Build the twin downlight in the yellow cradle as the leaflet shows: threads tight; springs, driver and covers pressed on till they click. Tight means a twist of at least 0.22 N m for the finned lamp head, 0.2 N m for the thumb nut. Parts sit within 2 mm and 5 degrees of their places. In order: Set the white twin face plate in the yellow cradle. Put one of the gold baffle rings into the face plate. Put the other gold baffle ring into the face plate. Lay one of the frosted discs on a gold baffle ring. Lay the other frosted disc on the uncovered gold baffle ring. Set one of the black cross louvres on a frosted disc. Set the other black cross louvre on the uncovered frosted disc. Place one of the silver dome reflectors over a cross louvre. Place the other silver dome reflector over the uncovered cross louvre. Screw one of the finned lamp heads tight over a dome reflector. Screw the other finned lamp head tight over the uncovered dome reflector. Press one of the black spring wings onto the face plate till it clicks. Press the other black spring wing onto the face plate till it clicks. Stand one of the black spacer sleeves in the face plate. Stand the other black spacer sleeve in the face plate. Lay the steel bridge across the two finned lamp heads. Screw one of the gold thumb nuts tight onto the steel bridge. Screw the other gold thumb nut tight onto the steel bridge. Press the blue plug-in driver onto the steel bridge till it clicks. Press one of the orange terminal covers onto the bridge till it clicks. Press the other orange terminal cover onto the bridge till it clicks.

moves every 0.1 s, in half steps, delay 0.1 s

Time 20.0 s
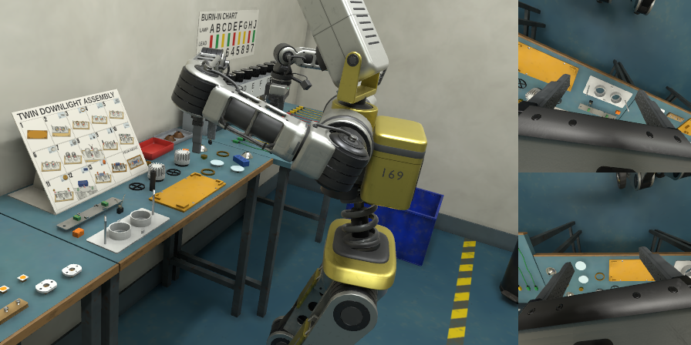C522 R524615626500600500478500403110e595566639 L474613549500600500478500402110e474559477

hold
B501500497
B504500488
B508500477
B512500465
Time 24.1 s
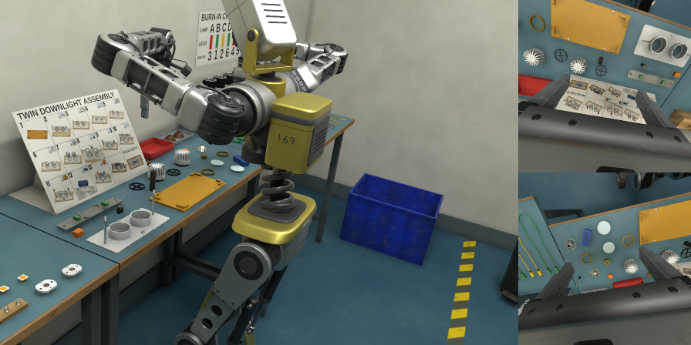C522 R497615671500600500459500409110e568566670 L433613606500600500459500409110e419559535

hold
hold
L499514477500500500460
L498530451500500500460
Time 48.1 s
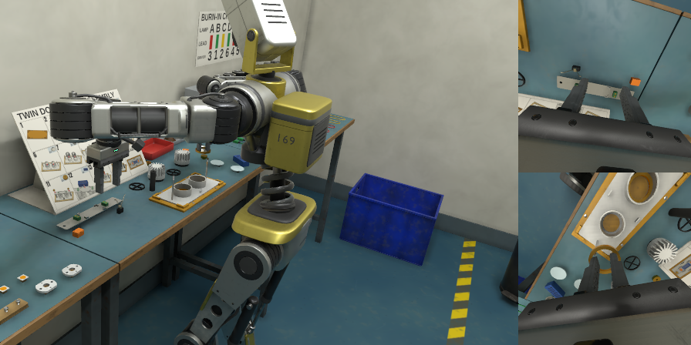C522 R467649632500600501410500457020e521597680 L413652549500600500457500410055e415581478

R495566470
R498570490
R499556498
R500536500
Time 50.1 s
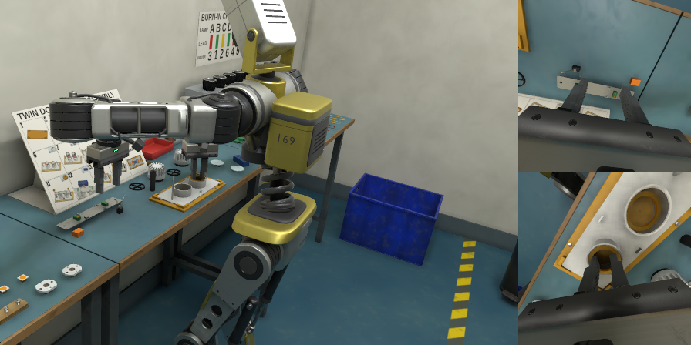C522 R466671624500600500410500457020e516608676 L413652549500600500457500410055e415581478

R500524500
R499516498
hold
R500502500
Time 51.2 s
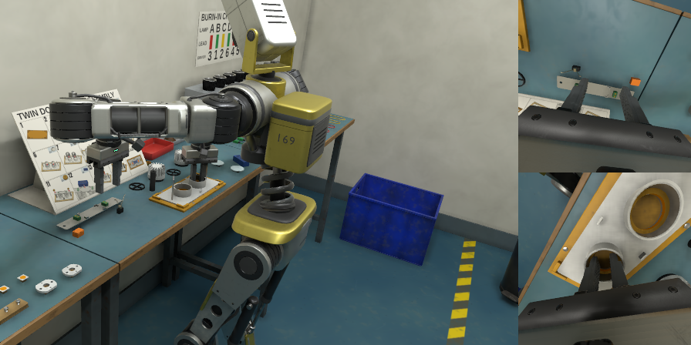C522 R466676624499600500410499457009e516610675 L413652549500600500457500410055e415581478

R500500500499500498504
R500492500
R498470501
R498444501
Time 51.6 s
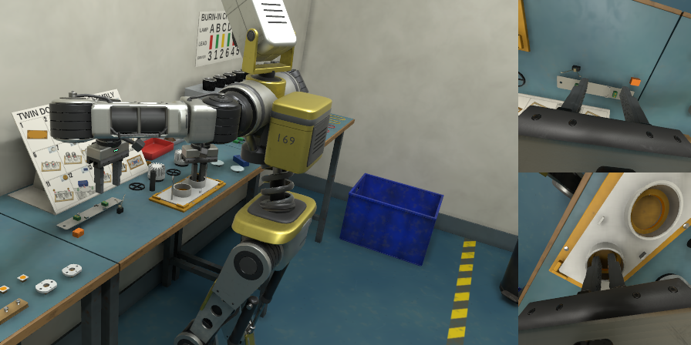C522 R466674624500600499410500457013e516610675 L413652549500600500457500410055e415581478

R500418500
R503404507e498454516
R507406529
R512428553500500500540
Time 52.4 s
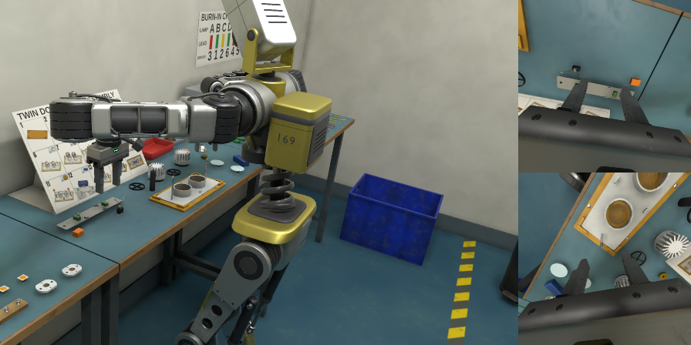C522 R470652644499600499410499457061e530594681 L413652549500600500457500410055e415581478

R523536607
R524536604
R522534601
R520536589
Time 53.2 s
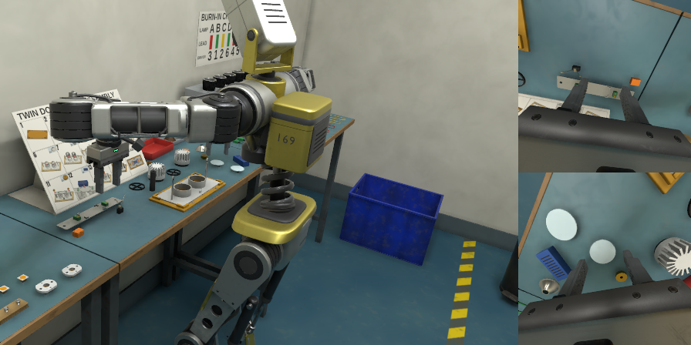C522 R478669679500600500410500457061e546590680 L413652549500600500457500410055e415581478

R500518500
hold
R499500498
hold
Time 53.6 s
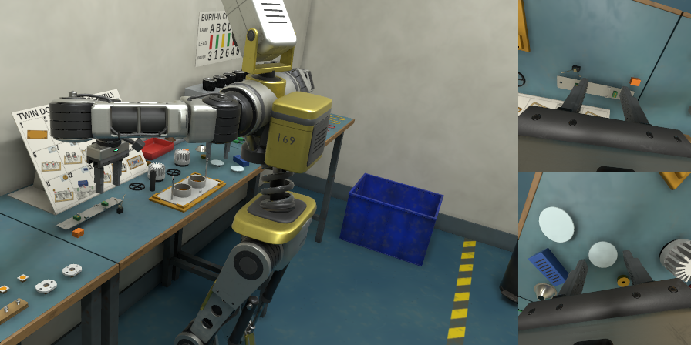C522 R478673679500600500410500457061e545591680 L413652549500600500457500410055e415581478

R500502500
R503508501
R504514500
R504516500
R502514499
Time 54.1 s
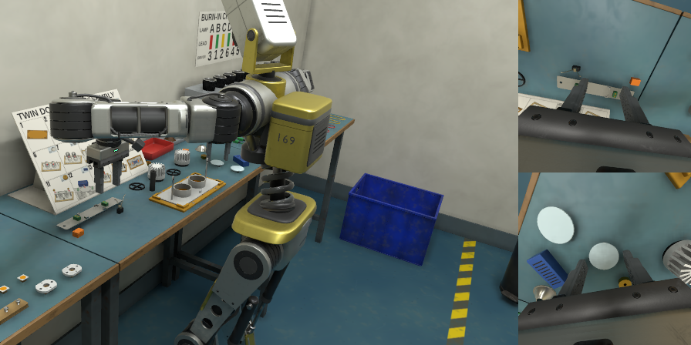C522 R479675680500600500410500457061e545591680 L413652549500600500457500410055e415581478

R500510500
R500506500
hold
hold
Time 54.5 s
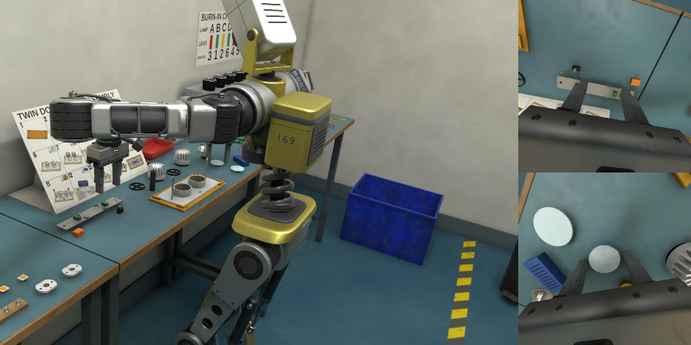C522 R479677679500600500410500457061e545592680 L413652549500600500457500410055e415581478

R500500500500500500460
R500500500500500500460
R500500500500500500490
R500500500500500500490
R500500500500500500490
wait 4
R500474500
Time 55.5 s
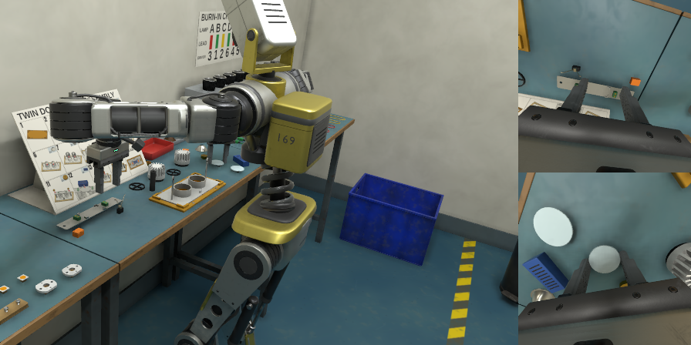C522 R479677679500600500410500457050e545592680 L413652549500600500457500410055e415581478

R500444500
R499414498
R496400491
R488410458
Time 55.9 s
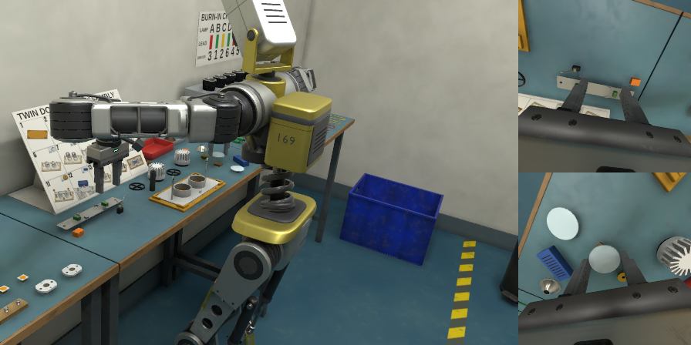C522 R479666679499600500410499457050e548589680 L413652549500600500457500410055e415581478

R477434421
R469466398
R465490389e437522510
R465498385
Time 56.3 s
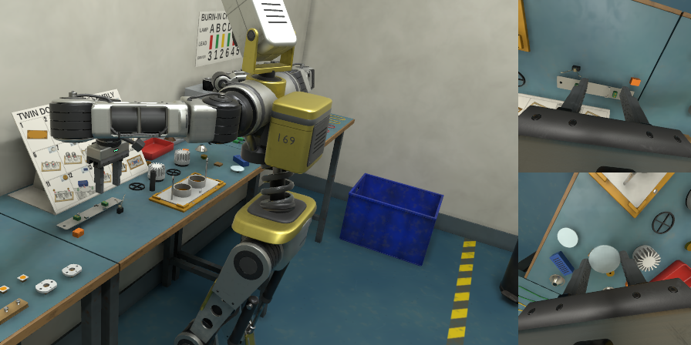C522 R475651668499600501410500457050e545588681 L413652549500600500457500410055e415581478

R465498383
R466500382
R467500384
R465498385
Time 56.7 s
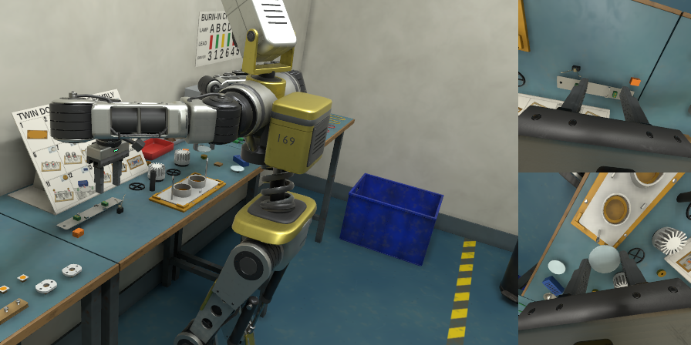C522 R467651639500600500410500457050e526596681 L413652549500600500457500410055e415581478

R465500385
R468510390
R472522401
R479546431498500501500
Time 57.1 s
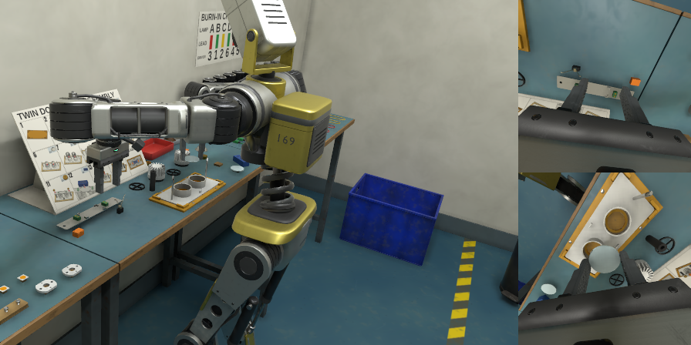C522 R460651614500600501410500457050e501604673 L413652549500600500457500410055e415581478

R489566461
R497562486
R499542498
R500520500
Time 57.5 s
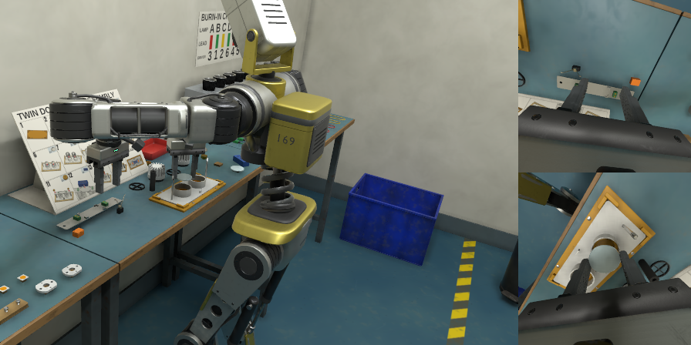C522 R457663604500600500410500457050e494612666 L413652549500600500457500410055e415581478

R500506500
hold
hold
R498510501
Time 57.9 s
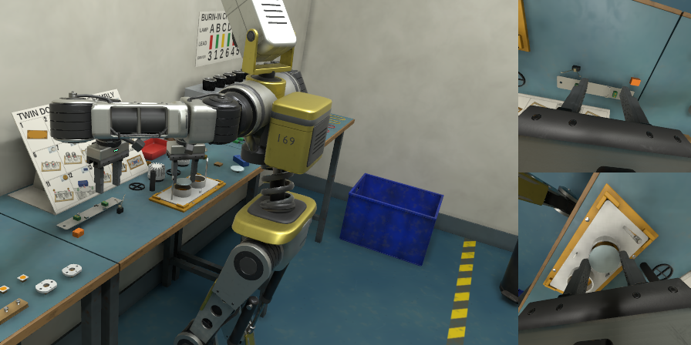C522 R457666604500600500410499457050e495613666 L413652549500600500457500410055e415581478

R498518501
R498516501
R500510500
R500510500
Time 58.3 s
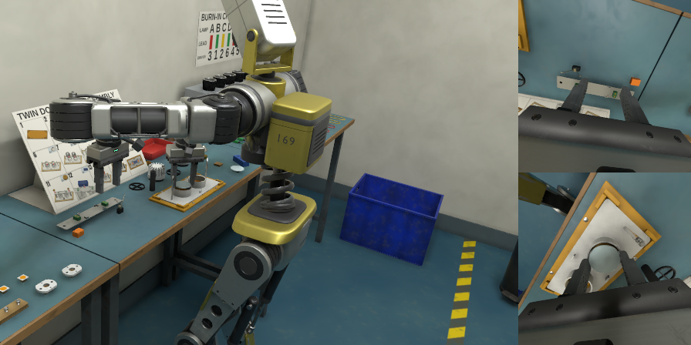C522 R456669604500600500410500457050e495614666 L413652549500600500457500410055e415581478

R500510500
hold
hold
hold
R500500500500500500514
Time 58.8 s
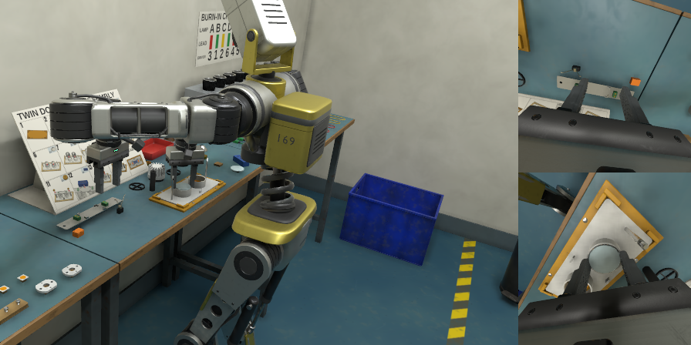C522 R456670604500600500410500457050e495614665 L413652549500600500457500410055e415581478

R500500500500500500509
hold
hold
R500488500
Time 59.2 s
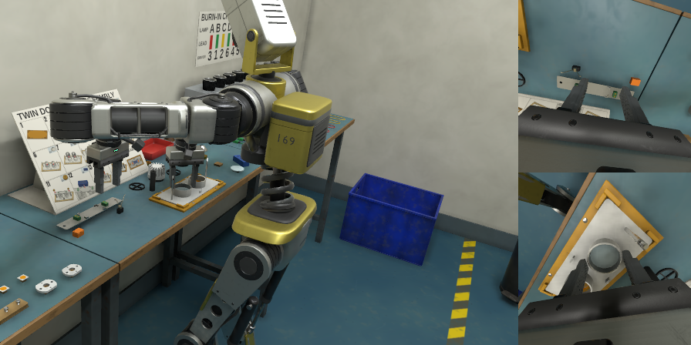C522 R456670604500600500410500457059e495614665 L413652549500600500457500410055e415581478

R500464500
R503438507
R508418516
R523424536500500500503
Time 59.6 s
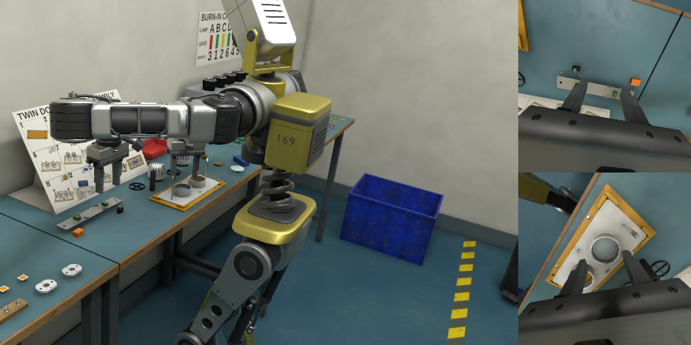C522 R457660605499600500410499457059e495611666 L413652549500600500457500410055e415581478

R541452566
R556478588
R561494594
R561500594
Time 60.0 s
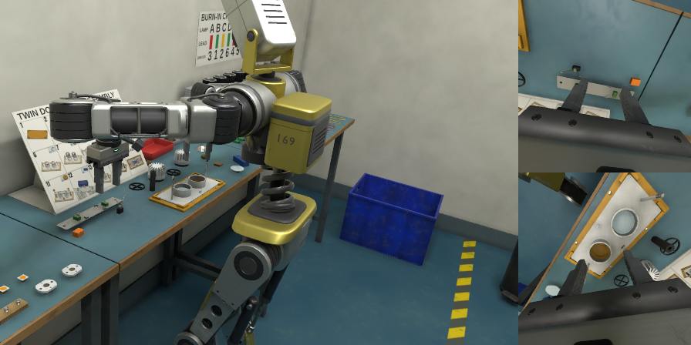C522 R466651620499600500410499457062e508603676 L413652549500600500457500410055e415581478

R559502595
R559502595
R559502595
R561502594
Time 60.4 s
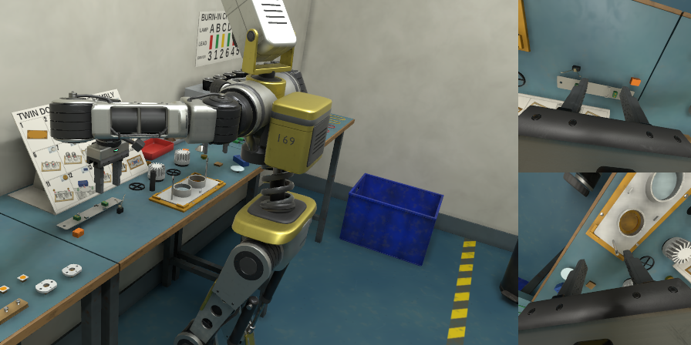C522 R479651641499600499410499456062e536593681 L413652549500600500457500410055e415581478

R559502595
R558506593
R557512591
R549530575501500497500
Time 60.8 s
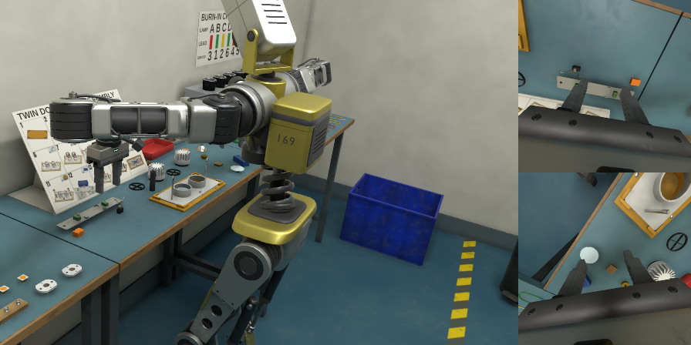C522 R491652659499600499410499457062e559580677 L413652549500600500457500410055e415581478

R532554550
R515568528
R506574510
R503564501
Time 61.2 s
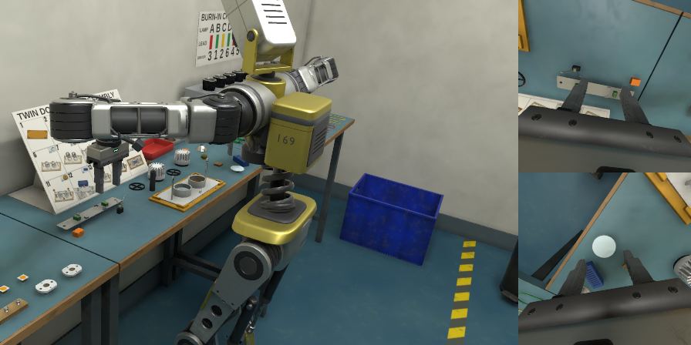C522 R498664671500600500410500457062e564577674 L413652549500600500457500410055e415581478

R499544498
R500524500
hold
hold
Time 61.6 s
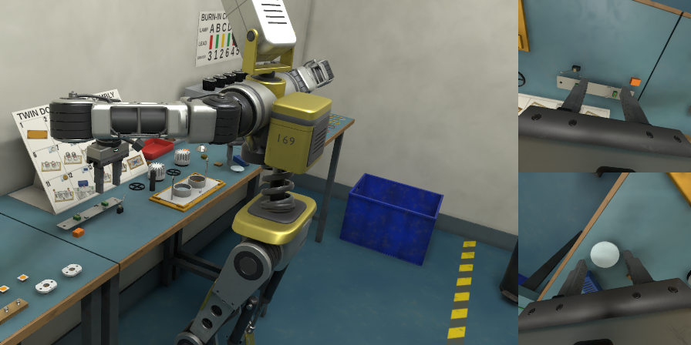C522 R499673671500600500410500457062e560581676 L413652549500600500457500410055e415581478

hold
hold
R497506499
R497512499
R498516501
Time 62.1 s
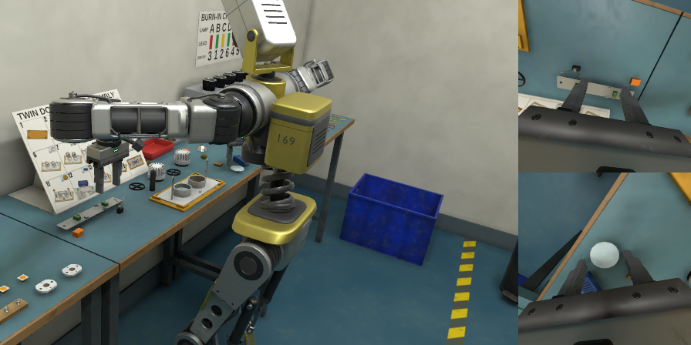C522 R498674671500600500410500457062e560581676 L413652549500600500457500410055e415581478

R500514500
R500512500
R500508500
hold
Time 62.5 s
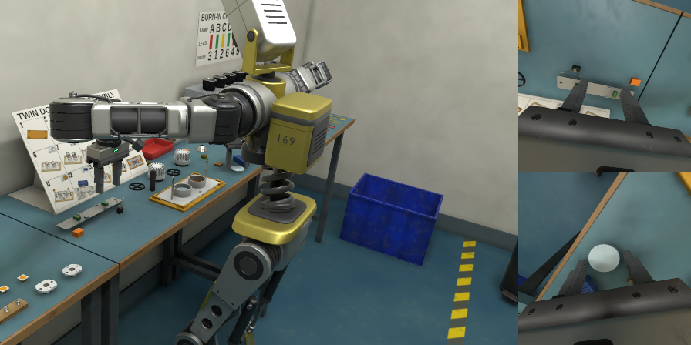C522 R498677671500600500410500457062e558582677 L413652549500600500457500410055e415581478

hold
R500500500501500502460
R500500500501500502460
R500500500500500500460
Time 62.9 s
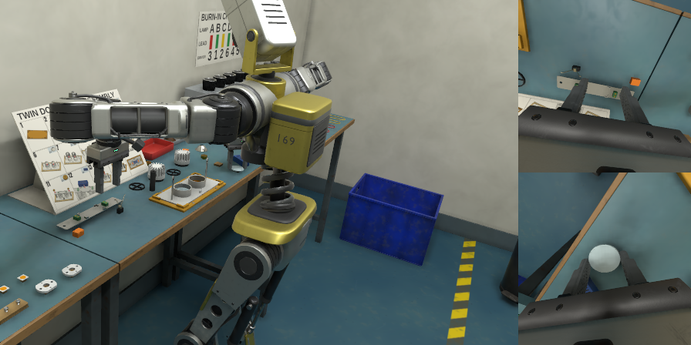C522 R498677671500600500410500457051e558582677 L413652549500600500457500410055e415581478

R500500500500500500490
R500500500500500500490
R500500500500500500490
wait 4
R502476499
R499450498
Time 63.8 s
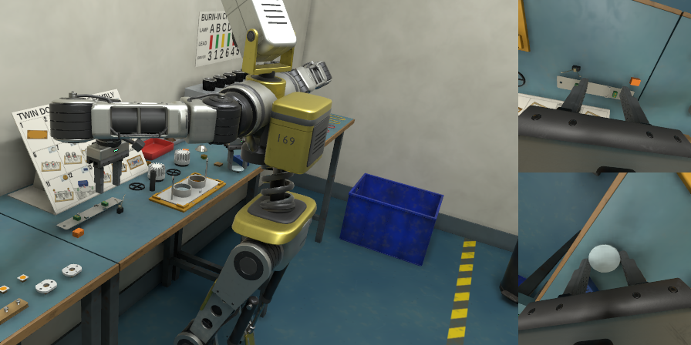C522 R498677671500600500410500457050e559582677 L413652549500600500457500410055e415581478

R494424491
R487412479
R469424454
R451448429
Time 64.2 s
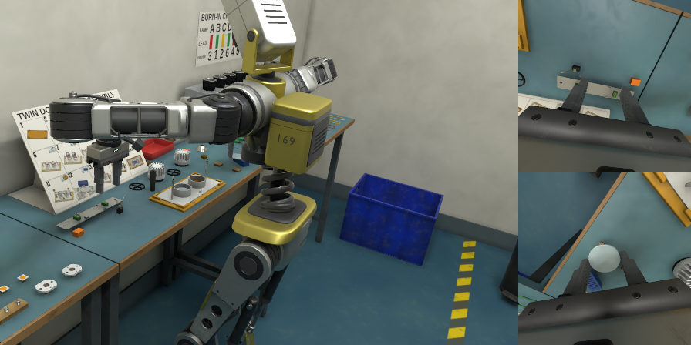C522 R497664670499600500410499457050e563577675 L413652549500600500457500410055e415581478

R439466416
R437476411e415550529
R436482409
R434482410
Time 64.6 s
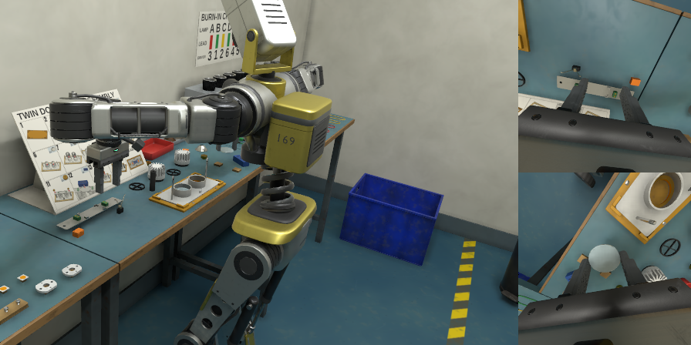C522 R487653654500600500410500457050e551586680 L413652549500600500457500410055e415581478

R436484409
R438488413498500501500
R449512425
R463540444
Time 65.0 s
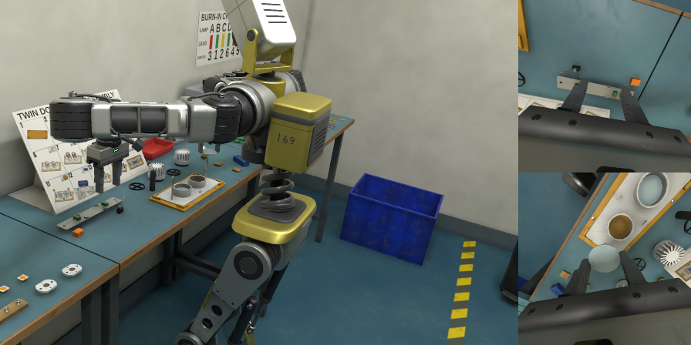C522 R471649632500600500410500457050e525596681 L413652549500600500457500410055e415581479

R479560469
R491568488
R499554496
R500534500
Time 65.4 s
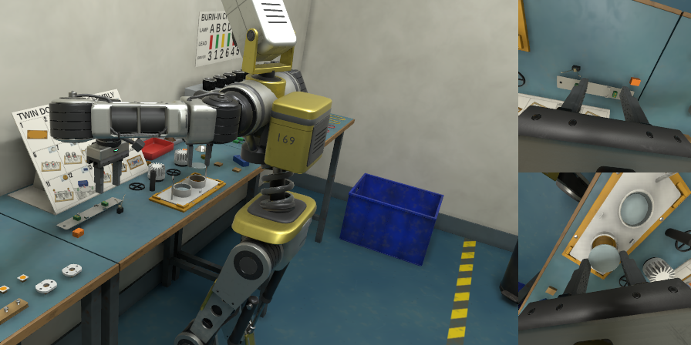C522 R466661624500600500410500457050e515605677 L413652549500600500457500410055e415581478

R501516502
hold
R500500500
hold
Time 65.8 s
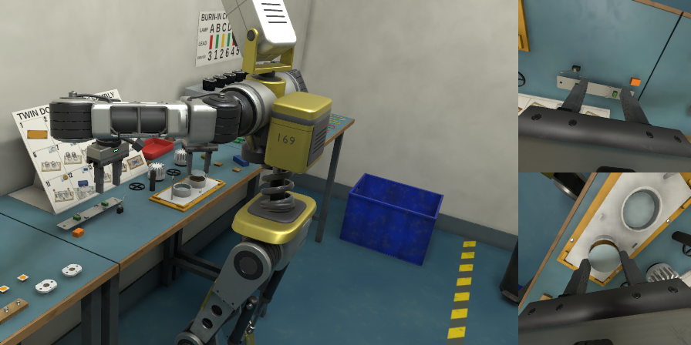C522 R466666624499600500410499457050e516607677 L413652549500600500457500410055e415581478

R500502500
R500510500
R500516500
R500514500
R500510500
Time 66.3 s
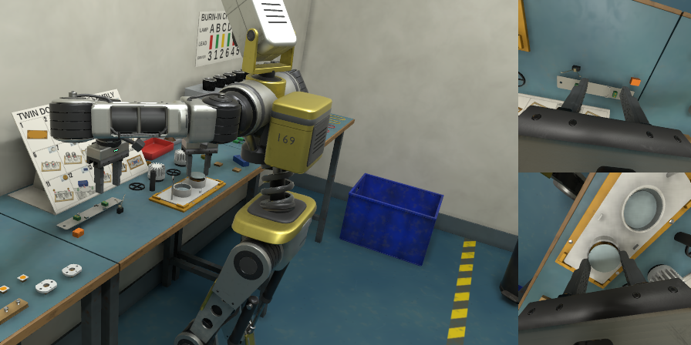C522 R466668624500600500410500457050e516607676 L413652549500600500457500410055e415581478

R500510500
R500510500
R500506500
hold
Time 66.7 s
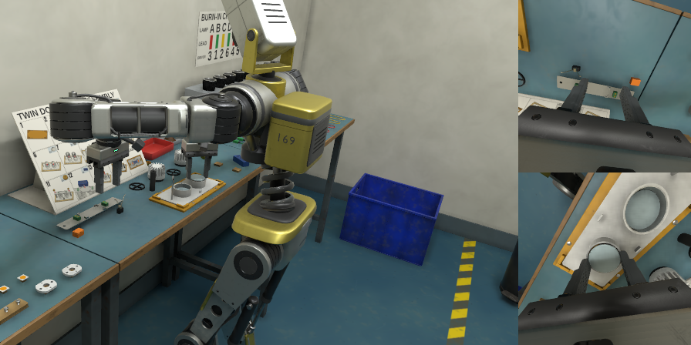C522 R466670624500600500410499457050e516608676 L413652549500600500457500410055e415581478

hold
R500500500500500500514
R500500500500500500509
hold
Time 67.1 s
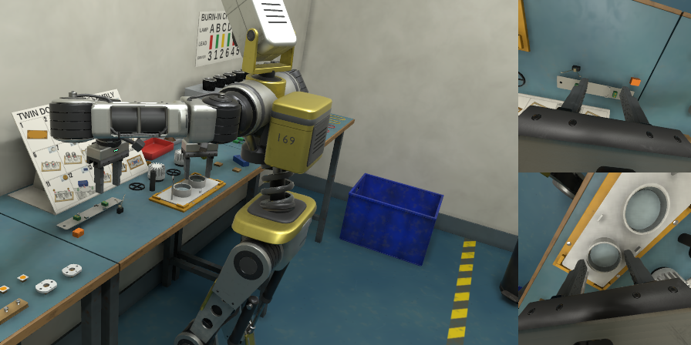C522 R466670624500600500410499457063e516608676 L413652549500600500457500410055e415581478

hold
R497484499e493488503
R493458498
R472444494
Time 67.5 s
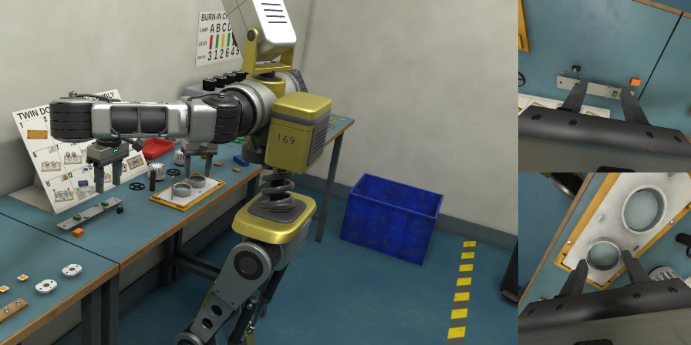C522 R465668624500600500410499457059e515607676 L413652549500600500457500410055e415581478

R438448484
R411462477500500500503
R397482474
R392494472
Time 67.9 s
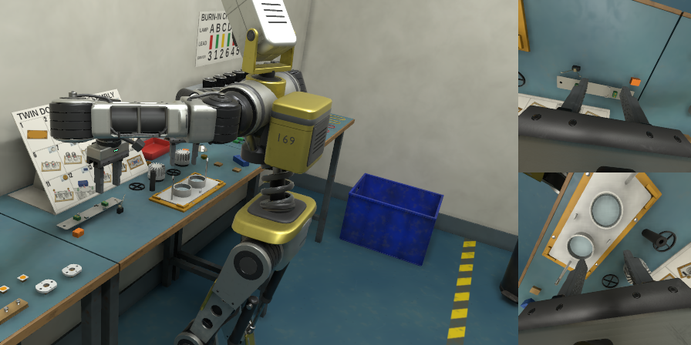C522 R451658621500600500410499457062e504605674 L412652549500600500457500410055e415581478

R390498472500500500500
R393498473
R400498475
R422504481
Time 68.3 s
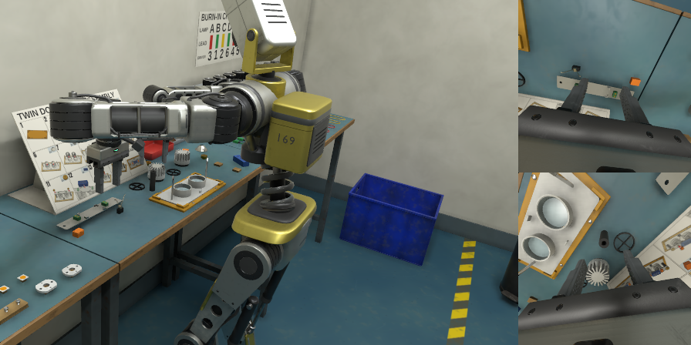C522 R427657615501600500410500457062e485605662 L413652549500600500457500410055e415581479

R453518490
R477520496
hold
hold
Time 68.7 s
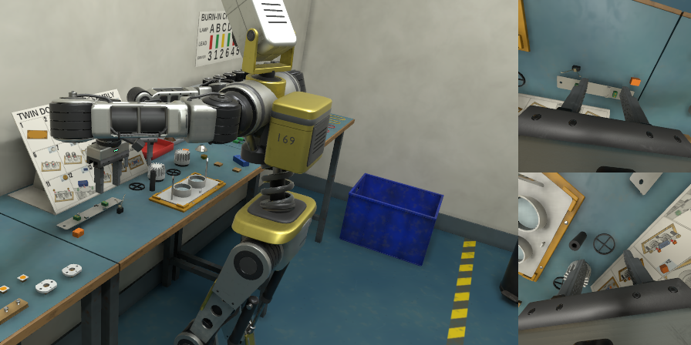C522 R418660612500600500410500457062e477605655 L413652549500600500457500410055e415581478

hold
R503512501
R503522503
R501530504
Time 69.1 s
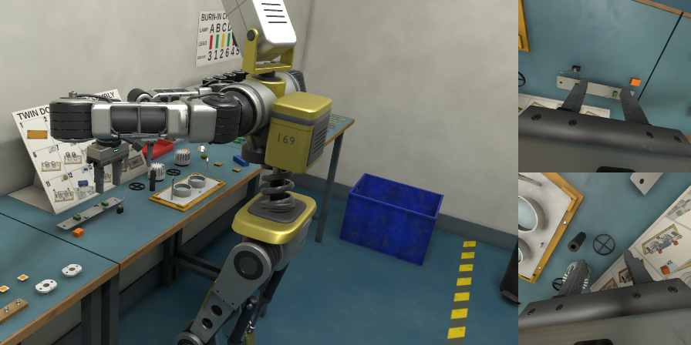C522 R418662612500600500410500457062e477606655 L413652549500600500457500410055e415581478

R501536502
R500548500
R499556498
R500550500
